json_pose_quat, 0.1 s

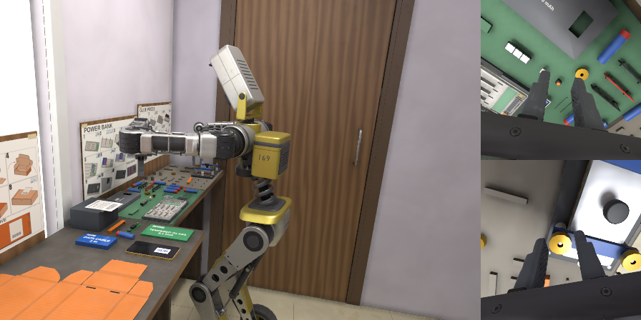R 470 -344 68, 1 0 -100, -75 -67 -1, 32. L 470 139 121, 0 0 -100, 65 -76 0, 27. Base. Camera -417 1194 515, 36 -90 -23, -92 -39 7
{"right": {"position": [0.470, -0.344, 0.068], "rotation": [0.001, -0.912, 0.409, -0.003], "gripper": 0.032}, "left": {"position": [0.470, 0.139, 0.121], "rotation": [0.001, -0.939, -0.343, 0.000], "gripper": 0.027}, "base": [0.000, 0.000, 0.000]}

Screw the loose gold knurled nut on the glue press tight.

{"right": {"rotation": [0.002, -0.984, 0.176, -0.003]}}
